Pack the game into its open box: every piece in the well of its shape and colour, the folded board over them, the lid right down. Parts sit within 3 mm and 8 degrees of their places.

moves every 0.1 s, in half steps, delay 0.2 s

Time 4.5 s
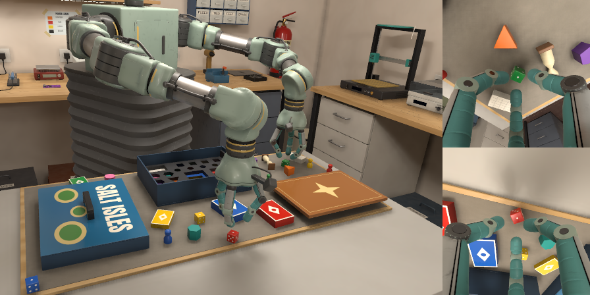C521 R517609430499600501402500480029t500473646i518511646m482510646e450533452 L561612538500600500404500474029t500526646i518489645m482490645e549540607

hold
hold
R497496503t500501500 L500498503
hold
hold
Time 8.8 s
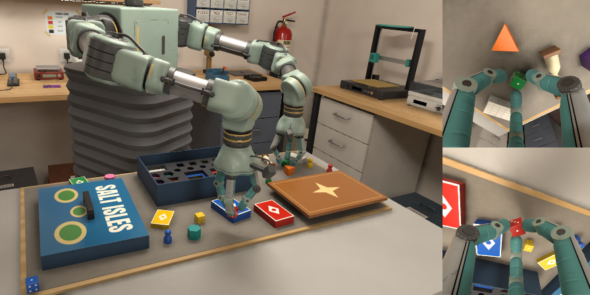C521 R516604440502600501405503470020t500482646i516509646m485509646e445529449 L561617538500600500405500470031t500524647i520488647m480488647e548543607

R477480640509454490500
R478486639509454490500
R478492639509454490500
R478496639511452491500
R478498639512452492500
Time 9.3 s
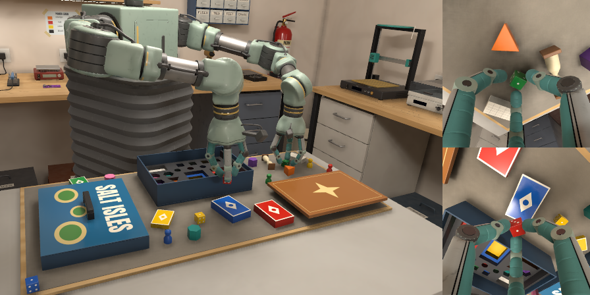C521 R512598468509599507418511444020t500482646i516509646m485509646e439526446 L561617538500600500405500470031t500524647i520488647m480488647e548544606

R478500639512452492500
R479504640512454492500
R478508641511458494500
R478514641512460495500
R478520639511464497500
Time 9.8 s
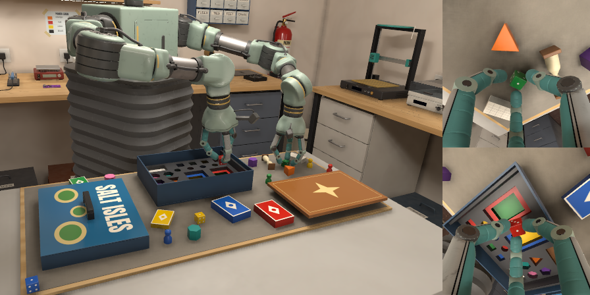C521 R508598496511598517442520421020t500482646i515509646m485509646e443529448 L561617538500600500405500470031t500524647i520488647m480488647e548544606

R481532617508474497500
R484540590504484498500i495496498m504497499
R489536557
hold
hold
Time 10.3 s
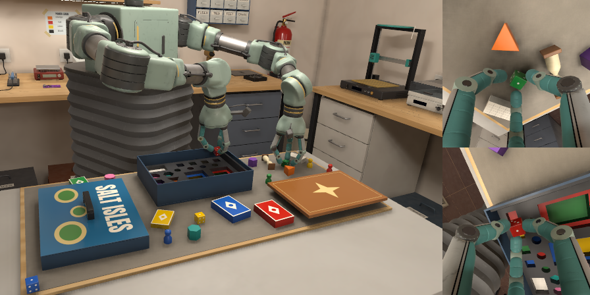C521 R504603521509596526461527412020t500482646i515509646m485509646e453536454 L561617538500600500405500470031t500524647i520488647m480488647e548544606

hold
hold
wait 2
R499498499
R500500497
hold
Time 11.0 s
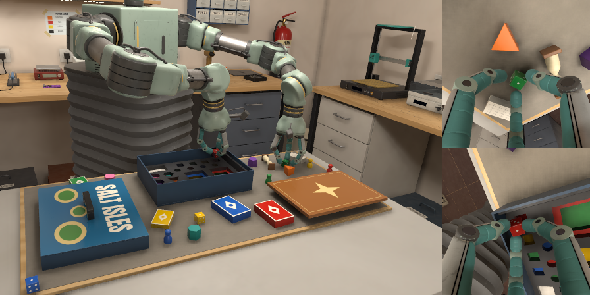C521 R503606525508596526462527411020t500482646i515509647m485508647e455538455 L561617538500600500405500470031t500524647i520488647m480488647e548544606

hold
Rt500504499i496495497m505498497
hold
hold
R499500501496500502500
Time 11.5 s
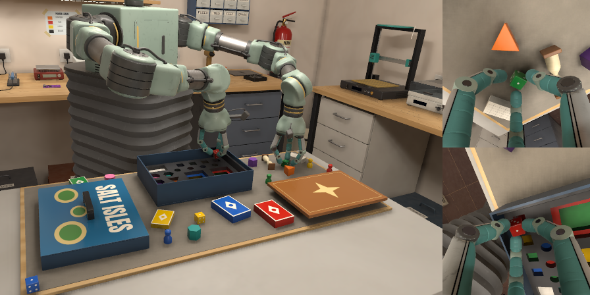C521 R504607524508596526462527411020t500481646i516508646m485508646e455538455 L561617538500600500405500470031t500524647i520488647m480488647e548544606

R499502501492500503500
R500506503489500503500
R502506504489500503500i495497498m503497499
R500508506492500503500
R499506501
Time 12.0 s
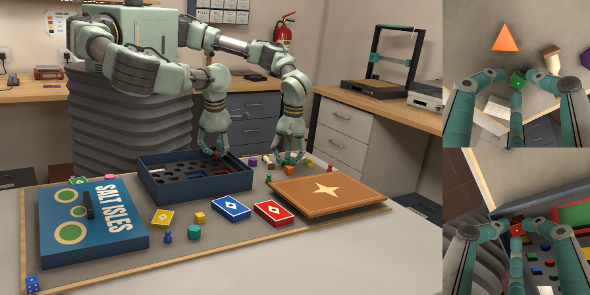C521 R504607524507597522462523410020t500481647i516508646m486508646e457537456 L561617538500600500405500470031t500524647i520488647m480488647e548544606

R497508500
R497508497
R496510499
R497510500
hold
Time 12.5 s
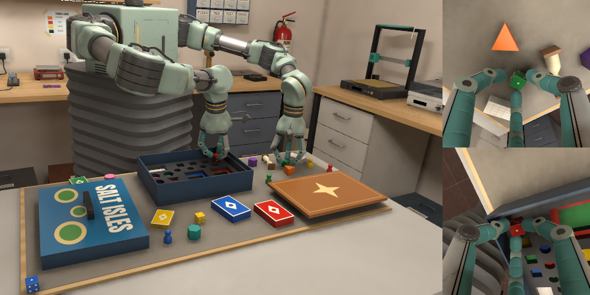C521 R504609524505598519462520410020t500481647i516508646m485508646e459537458 L561617538500600500405500470031t500524647i520488647m480488647e548544606

R499504501
hold
hold
hold
Rt500504498i497498498m503498498 Lt500495500i497502500m503502500
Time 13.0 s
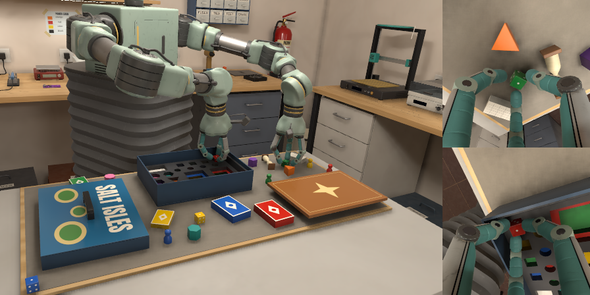C521 R504611524505598519462520410020t500481647i516508646m485508646e459538458 L561617538500600500405500470031t500524647i520488647m480488647e548544606

Rt500501500i499499500m501499500 Lt500487500i490506500m510506500
Rt500499500i501500500m499500500 Li490506500m510506500
Rt500498500i502501500m498501500 Lt500497498i496503498m504502498
Rt500497500i503502500m497502500 Lt500498497i498501497m505505496
Rt500496500i503502500m497502500 Lm505505495
Rt500497500m497502500 Li499500499m504505497
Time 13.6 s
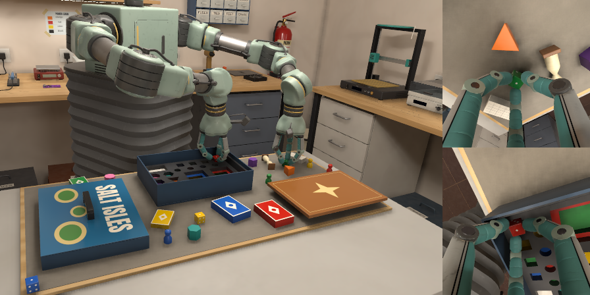C521 R504611524505598519462520410023t500480647i517509646m484509647e459539458 L561616538500600500405500470018t500517647i513493646m484489648e548543606

hold
R497494500 L496492502
R497484500m499501500 L493468502
R497472497 L486440498500502500500
R489458482 L463414491503506500500
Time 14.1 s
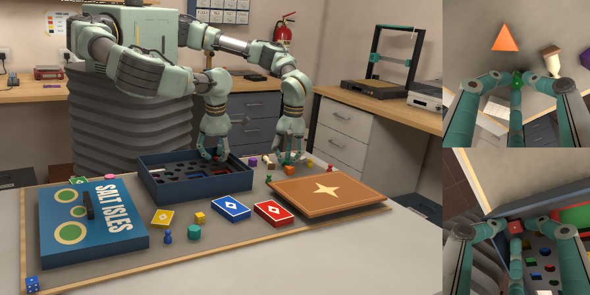C521 R504611524505598519462520410030t500476647i520511647m480511647e459538458 L561616538500600500405500470018t500518647i513493645m485490646e548543606

R475450462 L434404481504510501500
R458450430499504501500 L405412471506514500500t500496498i500499500m503505498
R445456402497508500500 L386430465507516501500
R434468385496512502500 L373450462508518500500
R431476376496514502500 L367466459508520500500i498501499e479486425
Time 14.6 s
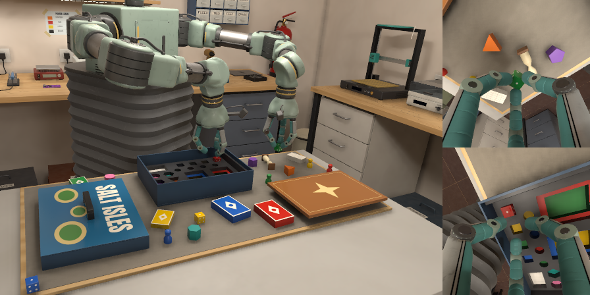C521 R500603517505598519461520410030t500476647i520511647m480511647e454533454 L551601535500600502403500475018t500518646i513492645m484490646e549534605

R431482376496516502500 L365480459508520500500
R431486376496518502500 L365490459508520500500
R431488376495518503500 L363496461508520500500
R431490376495520503500 L363502461507520498500
R431492376493520505500 L363508461506520500500
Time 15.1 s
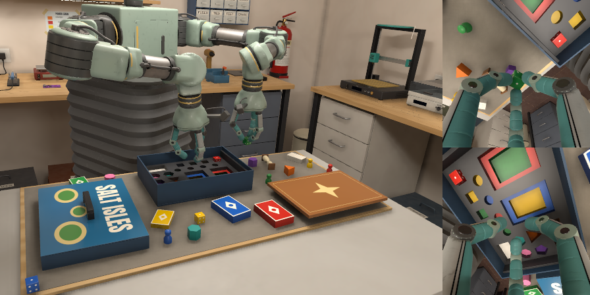C521 R487599492507598516451517414031t500476647i520511647m480511647e429528443 L524595526501600508401502489018t500518646i513492645m484490646e545530591

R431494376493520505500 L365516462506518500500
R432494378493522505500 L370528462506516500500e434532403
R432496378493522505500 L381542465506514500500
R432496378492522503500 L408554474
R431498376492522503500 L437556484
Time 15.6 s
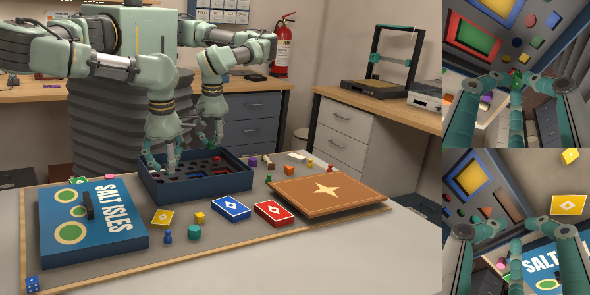C521 R473598466506599511439513422031t500476647i520511647m480511647e405526439 L497599518504599513400503502018t500518646i513492645m484490646e535531571

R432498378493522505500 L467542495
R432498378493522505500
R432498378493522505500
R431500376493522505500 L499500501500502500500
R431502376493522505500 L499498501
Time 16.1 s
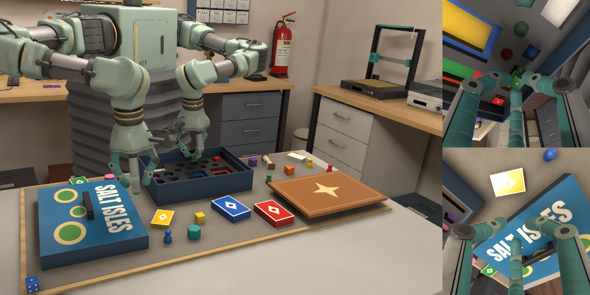C521 R459598440505600506427508432031t500476647i520511647m480511647e388526441 L487607515504599514400503505018t500518646i513492645m484491646e527539563

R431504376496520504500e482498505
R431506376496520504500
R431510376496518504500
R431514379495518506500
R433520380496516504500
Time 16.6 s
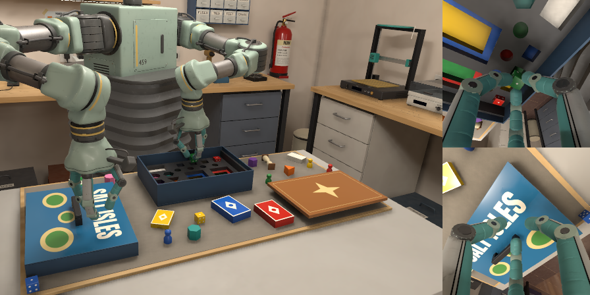C521 R445599414503600503418504443031t500476647i520511647m480511647e381527442 L487607515504599514400504506018t500518646i513492645m484491646e527539562

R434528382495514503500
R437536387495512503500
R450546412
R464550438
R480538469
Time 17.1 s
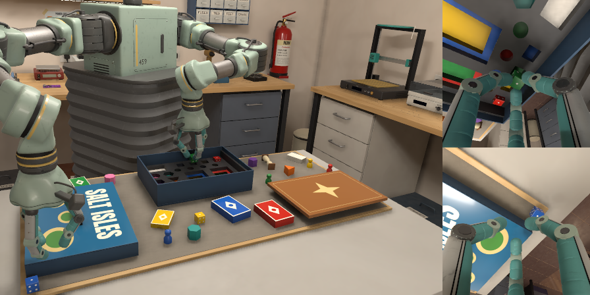C521 R432605390500600501412501452031t500476647i520511647m480511647e385528441 L487608515504599514400503506018t500518646i513492645m484491646e527539562

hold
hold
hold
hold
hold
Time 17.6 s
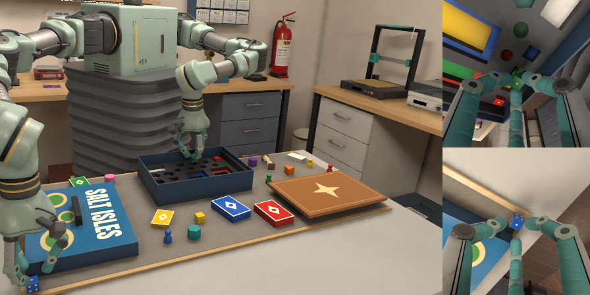C521 R429612384500600500412500453031t500476647i520511647m480511647e390532440 L487608515504599514400503506018t500518646i513492645m484491646e527539562

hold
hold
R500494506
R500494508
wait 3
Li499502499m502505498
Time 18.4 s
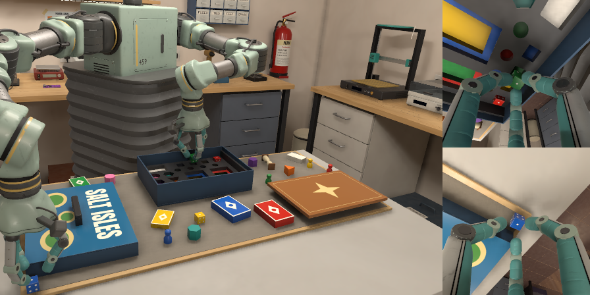C521 R429612384500600500412500453031t500476647i520511647m480511647e390532440 L487608515504599514400503506018t500518646i513492645m484491646e527539562

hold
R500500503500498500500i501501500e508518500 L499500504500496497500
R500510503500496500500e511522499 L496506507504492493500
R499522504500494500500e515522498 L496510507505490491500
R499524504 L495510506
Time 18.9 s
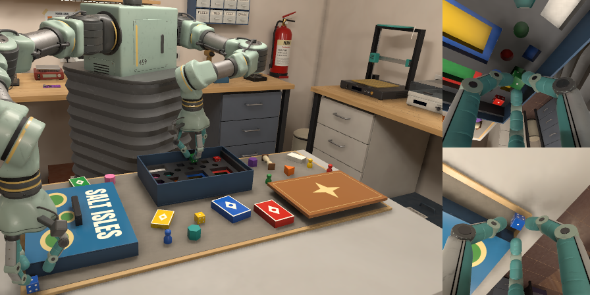C521 R429612384500600500412500452031t500476647i520511647m480511647e390532440 L487608515505599514400504505018t500518646i512494644m483491646e527539562

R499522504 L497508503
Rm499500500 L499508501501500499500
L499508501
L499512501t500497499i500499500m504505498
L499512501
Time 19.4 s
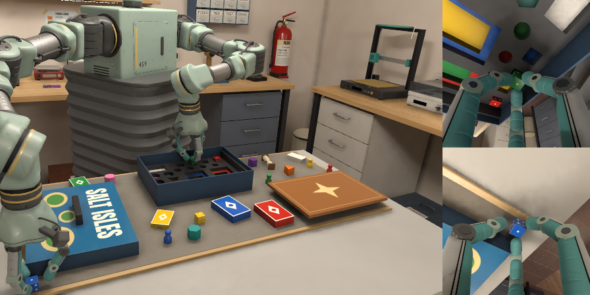C521 R429617384500600500413500450031t500476647i521512647m480512646e391535440 L486610515508598517400508501018t500518646i512494644m483491646e525540561

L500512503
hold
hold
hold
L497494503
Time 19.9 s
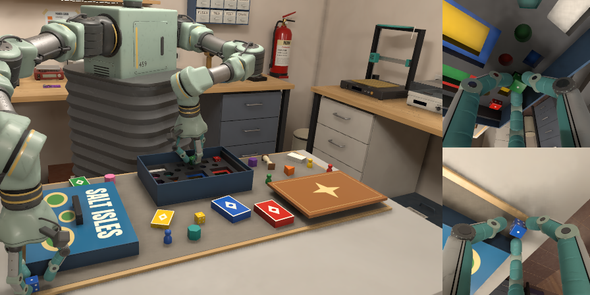C521 R429617384500600500413500450032t500476647i521512647m479512646e391535440 L486611515508598517400508501018t500518646i512493644m483491646e525541560

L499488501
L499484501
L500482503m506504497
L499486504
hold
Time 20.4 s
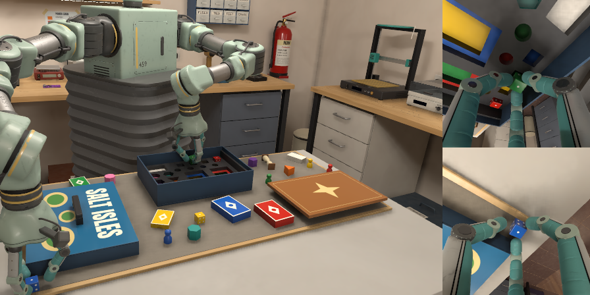C521 R429617384500600500413500450032t500476647i521512647m479512646e391535440 L486610515508598517400508501018t500518646i512493644m483491646e525540560

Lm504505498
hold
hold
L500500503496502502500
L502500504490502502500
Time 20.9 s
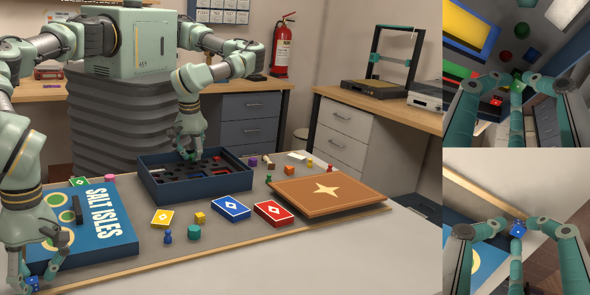C521 R429617384500600500413500450032t500476647i521512647m479512646e391535440 L486609515508598517400508501018t500518646i512493644m483491646e525539560

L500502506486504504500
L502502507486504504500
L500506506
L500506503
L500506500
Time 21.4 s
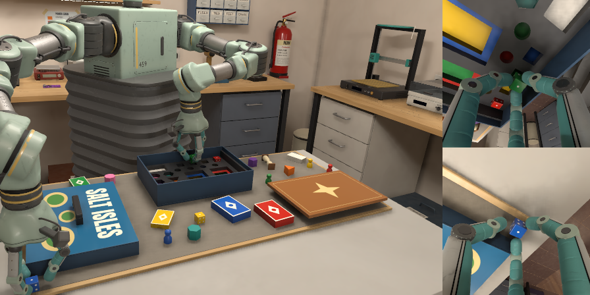C521 R429617384500600500413500450032t500476647i521512647m479512646e391535440 L487610515506599510400506503018t500518646i512493644m483491646e527541563

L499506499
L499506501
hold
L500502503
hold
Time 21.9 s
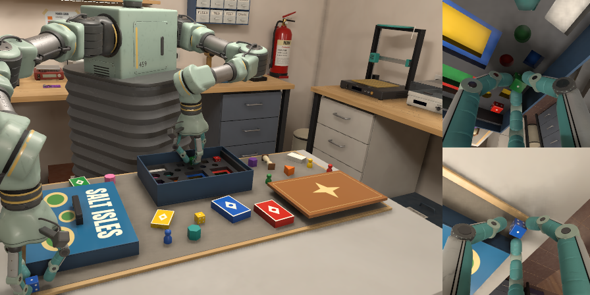C521 R429617384500600500413500450032t500476647i521512647m479512646e391535440 L487612515506599509400506504018t500518646i512493644m483491646e528542564

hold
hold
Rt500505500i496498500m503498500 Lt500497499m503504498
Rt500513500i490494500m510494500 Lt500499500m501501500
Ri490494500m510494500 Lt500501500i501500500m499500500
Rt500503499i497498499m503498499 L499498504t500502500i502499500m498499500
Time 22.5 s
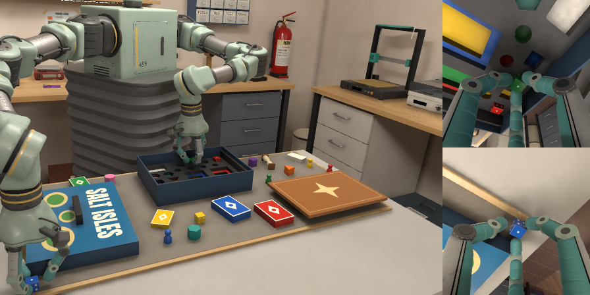C521 R429617384500600500413500450028t500479647i519511647m481511647e391535440 L487612515506599509400506503018t500518647i512493644m483491646e527543564

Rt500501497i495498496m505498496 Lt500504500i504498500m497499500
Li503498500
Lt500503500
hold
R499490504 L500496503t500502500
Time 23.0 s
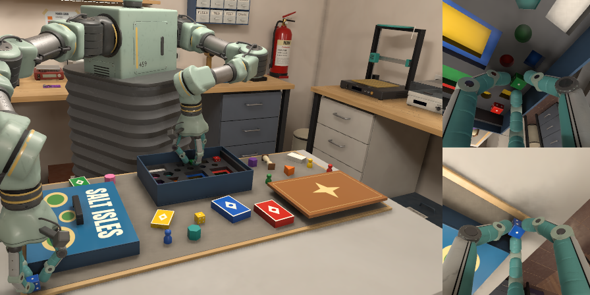C521 R429617384500600500413500450019t500485645i516508646m484508646e391535440 L487612515506599509400506503025t500521646i516491644m480489647e527543564

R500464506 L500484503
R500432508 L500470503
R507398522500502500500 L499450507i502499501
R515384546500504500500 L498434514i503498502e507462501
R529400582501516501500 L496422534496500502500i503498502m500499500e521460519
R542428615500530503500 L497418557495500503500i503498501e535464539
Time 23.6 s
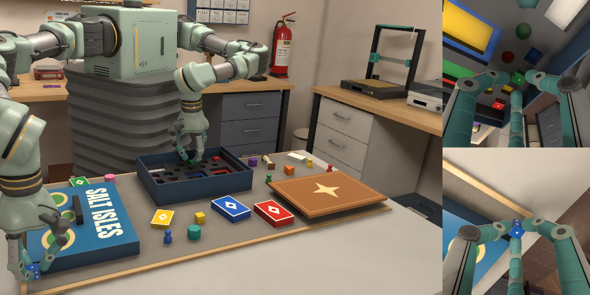C521 R429609385500600500413500450019t500485645i516508646m484508646e388532441 L487609515506599509400506503027t500523646i516491644m480489647e528540564

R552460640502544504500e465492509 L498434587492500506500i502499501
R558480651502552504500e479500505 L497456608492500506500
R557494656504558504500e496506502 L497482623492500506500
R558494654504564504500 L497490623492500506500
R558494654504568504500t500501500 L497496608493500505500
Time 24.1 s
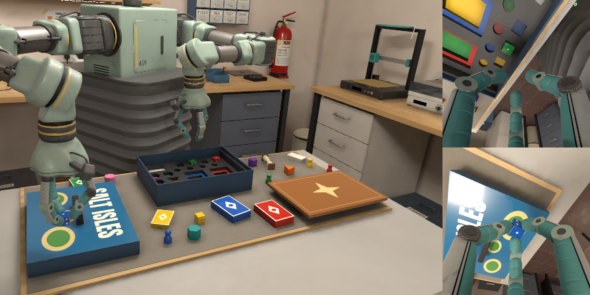C521 R438595406498600500405498469018t500485645i516508646m484508646e379527443 L486595526503600505400503503030t500523646i520488646m480488647e535535572

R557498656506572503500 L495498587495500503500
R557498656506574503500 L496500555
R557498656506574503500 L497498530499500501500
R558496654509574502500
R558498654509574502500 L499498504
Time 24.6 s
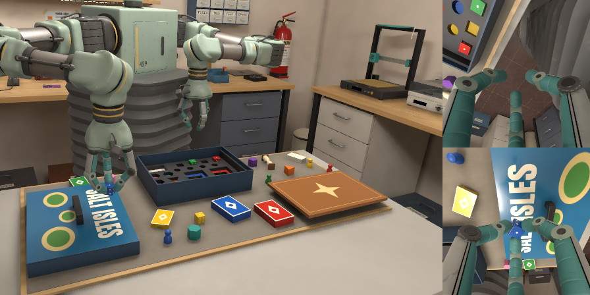C521 R450595437496600504401496515019t500484646i516508646m484508646e382528442 L486594546501600500400501503031t500523646i520488647m480488647e543538586

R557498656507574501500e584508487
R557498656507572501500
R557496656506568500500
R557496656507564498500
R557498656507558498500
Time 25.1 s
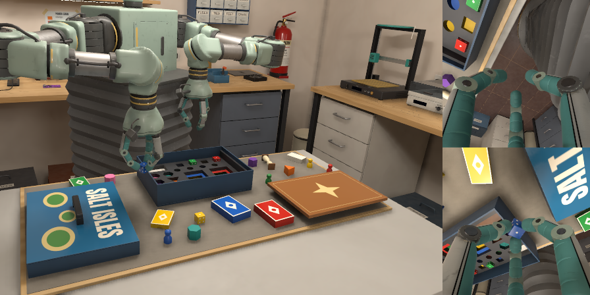C521 R462595468498600509421493561019t500484646i516508646m484508646e396529440 L486594547500600500400500503031t500523646i520488647m480488647e543538587

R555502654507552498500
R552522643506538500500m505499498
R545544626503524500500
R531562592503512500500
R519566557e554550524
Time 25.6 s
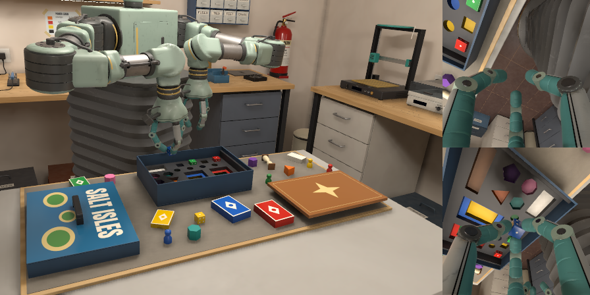C521 R474596498503599513449491586019t500484646i516508646m484508646e423536441 L486594547500600500400500503031t500523646i520488647m480488647e543538587

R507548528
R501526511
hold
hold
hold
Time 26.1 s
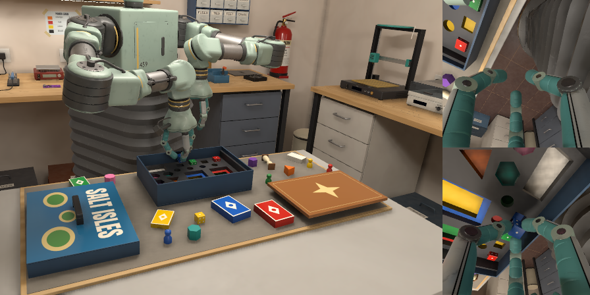C521 R478607510504599514454490588019t500484646i516508646m484508646e435545446 L486594547500600500400500503031t500523646i520488647m480488647e543538587

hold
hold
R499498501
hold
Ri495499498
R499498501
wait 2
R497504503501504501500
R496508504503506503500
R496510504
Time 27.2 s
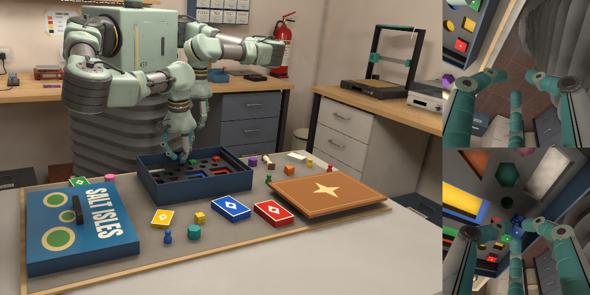C521 R478607510504599514454490588019t500484646i516508646m484508646e434545446 L486594547500600500400500503031t500523646i520488647m480488647e543538587

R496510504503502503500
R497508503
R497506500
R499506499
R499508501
